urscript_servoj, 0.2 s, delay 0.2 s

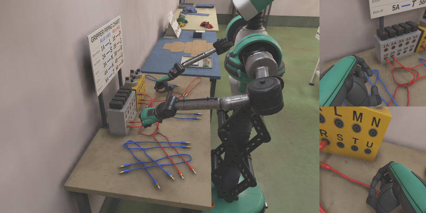R joints 25 56 -52 98 27 -38 73, 493 -238 21, 9 33 -94, 97 -25 0, 0, tips 18 38 107, 19 52 109, 6 45 63, -11 43 55, -23 42 51. L joints 70 92 -91 111 107 -26 11, 433 322 180, -1 -50 -87, -100 3 -1, 13, tips 18 -27 106, 17 -67 108, 6 -43 74, -10 -40 66, -22 -39 59. Torso joints 391. Base. Camera 241 1202 818, 15 -84 -53, -99 -17 0
servoj([0.4298, 0.9790, -0.9139, 1.7158, 0.4725, -0.6714, 1.2771]) # right
rq_move(255) # right
set_thumb([0.018, 0.038, 0.107]) # right
set_index([0.019, 0.052, 0.109]) # right
set_middle([0.006, 0.045, 0.063]) # right
set_ring([-0.011, 0.043, 0.055]) # right
set_little([-0.023, 0.042, 0.051]) # right
servoj([1.2261, 1.6024, -1.5836, 1.9349, 1.8638, -0.4614, 0.1965]) # left
rq_move(220) # left
set_thumb([0.018, -0.027, 0.106]) # left
set_index([0.017, -0.067, 0.108]) # left
set_middle([0.006, -0.043, 0.074]) # left
set_ring([-0.010, -0.040, 0.066]) # left
set_little([-0.022, -0.039, 0.059]) # left
set_torso([0.391])
set_base([0.000, 0.000, 0.0000])

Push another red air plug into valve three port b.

servoj([0.6481, 1.1040, -1.1369, 1.4832, 1.3218, -0.3911, 0.3881]) # right
set_thumb([0.021, 0.060, 0.091]) # right
set_index([0.024, 0.031, 0.092]) # right
set_ring([-0.011, 0.044, 0.055]) # right
set_little([-0.022, 0.042, 0.051]) # right
servoj([1.2268, 1.6036, -1.5827, 1.9363, 1.8622, -0.4627, 0.1984]) # left
rq_move(219) # left
